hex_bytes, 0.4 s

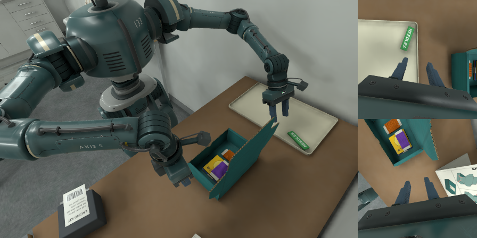R -41 463 211, 16 99 3, 43 -4 -90, 36. L 343 572 488, 19 91 -38, -89 -1 -45, 49. Base. Camera 1459, -8 74 66, 99 11 0

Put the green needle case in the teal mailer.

800800800800800800AC39CE59DA6177780593AA67800800800
